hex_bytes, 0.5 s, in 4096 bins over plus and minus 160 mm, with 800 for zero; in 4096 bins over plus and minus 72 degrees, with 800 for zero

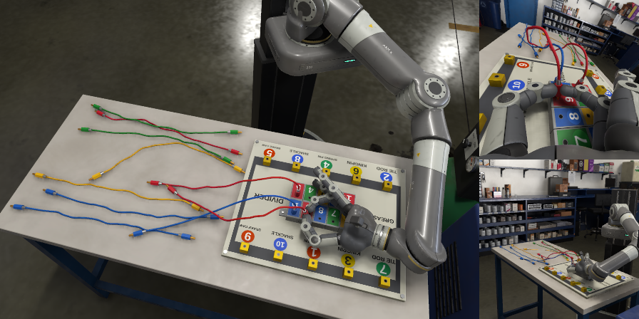R 171 854 416, -87 21 45, 40 -24 88, 4, tips 0 -15 158, 30 108 170, 0 12 160, -30 95 176. Base. Camera 919, 0 83 56, 100 0 0

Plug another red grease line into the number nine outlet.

7A084A7BE800800800FFF800800800800800800800800800800800800800800800
